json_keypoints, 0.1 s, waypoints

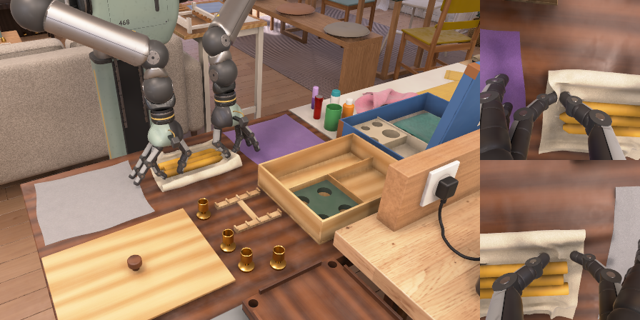R 602 -140 837, 14 -1 -99, -5 -100 0, 29, tips 0 -24 145, 23 103 129, 0 22 147, -23 101 131. L 612 41 842, 14 -1 -99, -5 -100 1, 0, tips 0 8 146, 23 -79 145, 0 -7 148, -23 -79 144. Base. Camera 1503 -515 1505, -70 46 -55, 55 83 0
{"right": {"points": [585.2, -139.2, 955.9, 603.2, -115.5, 837.1, 601.0, -164.2, 837.1], "thumb": [0.0, -24.2, 144.9], "index": [23.0, 102.8, 128.7], "middle": [0.0, 22.3, 146.9], "ring": [-23.0, 101.1, 130.6]}, "left": {"points": [594.9, 42.3, 960.5, 611.2, 30.7, 841.8, 612.3, 50.7, 841.6], "thumb": [0.0, 7.5, 145.9], "index": [23.0, -79.0, 144.8], "middle": [0.0, -6.9, 148.3], "ring": [-23.0, -79.3, 144.4]}, "base": [0.0, 0.0, 0.000]}

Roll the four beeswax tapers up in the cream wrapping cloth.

{"right": {"points": [582.8, -142.8, 952.0, 602.7, -119.3, 833.5, 600.5, -167.5, 833.4], "thumb": [0.0, -24.3, 144.9], "index": [23.0, 103.0, 128.4], "middle": [0.0, 21.5, 146.9], "ring": [-23.0, 101.5, 129.9]}, "left": {"points": [592.6, 42.3, 959.3, 610.9, 30.6, 840.8, 611.9, 50.5, 840.7], "thumb": [0.0, -7.6, 138.8], "index": [23.0, -78.1, 144.8], "middle": [0.0, 16.5, 136.1], "ring": [-23.0, -77.7, 145.1]}, "base": [0.2, 0.0, 0.000]}
